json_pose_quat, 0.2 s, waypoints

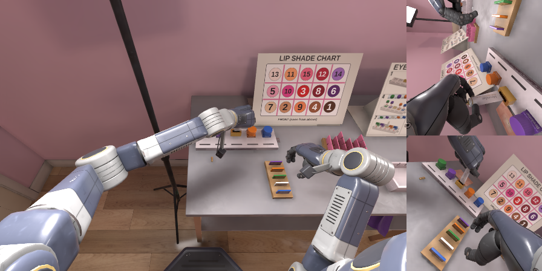R 404 -310 97, -1 0 -100, 98 19 -1, 43, tips 14 18 124, 23 76 125, 7 76 126, -10 40 66, -21 39 60. L 601 -140 120, 76 0 -65, -1 100 -2, 7, tips 18 -32 106, 18 -63 108, 6 -44 65, -10 -42 58, -22 -41 52. Base. Head 0 53. Camera 108 -1 663, 60 0 -80, 0 -100 0
{"right": {"position": [0.404, -0.310, 0.097], "rotation": [0.002, -0.636, -0.772, 0.002], "gripper": 0.043, "thumb": [0.014, 0.018, 0.124], "index": [0.023, 0.076, 0.125], "middle": [0.007, 0.076, 0.126], "ring": [-0.010, 0.040, 0.066], "little": [-0.021, 0.039, 0.060]}, "left": {"position": [0.601, -0.140, 0.120], "rotation": [0.417, -0.007, 0.909, -0.006], "gripper": 0.007, "thumb": [0.018, -0.032, 0.106], "index": [0.018, -0.063, 0.108], "middle": [0.006, -0.044, 0.065], "ring": [-0.010, -0.042, 0.058], "little": [-0.022, -0.041, 0.052]}, "base": [0.000, 0.000, 0.000], "head": [0.002, 0.920]}

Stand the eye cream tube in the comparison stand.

{"left": {"position": [0.601, -0.139, 0.120], "rotation": [0.416, -0.008, 0.909, -0.006], "gripper": 0.000, "thumb": [0.017, -0.035, 0.105], "index": [0.018, -0.060, 0.106], "middle": [0.006, -0.044, 0.067], "ring": [-0.010, -0.042, 0.060], "little": [-0.021, -0.041, 0.053]}}
